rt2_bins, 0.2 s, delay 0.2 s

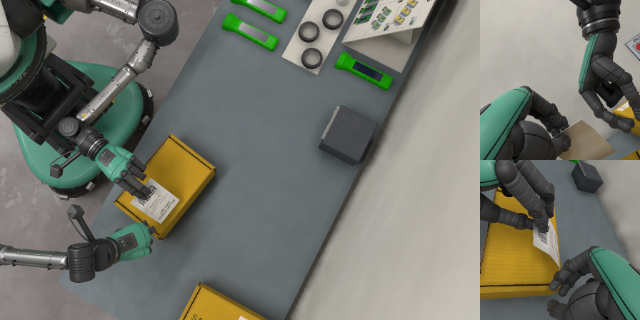R 624 -125 147, -14 -6 -99, 49 86 -12, 10, tips 15 34 124, 23 60 125, 6 60 125, -10 40 66, -22 39 59. L 585 -35 185, 82 0 -57, -57 1 -82, 0, tips 15 -40 124, 23 -52 125, 6 -52 125, -10 -43 56, -22 -42 51. Base. Camera 841 7 1339, -10 14 -99, 79 61 0

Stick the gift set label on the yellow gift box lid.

0 128 128 128 128 128 128 227 128 128 128 128 128 128 128 128 128 128 128 128 128 128 128 131 128 119 128 128 124 255 128 128 128 128 128 128 128 128 128 128 128 128 128 128 128 128 128 128
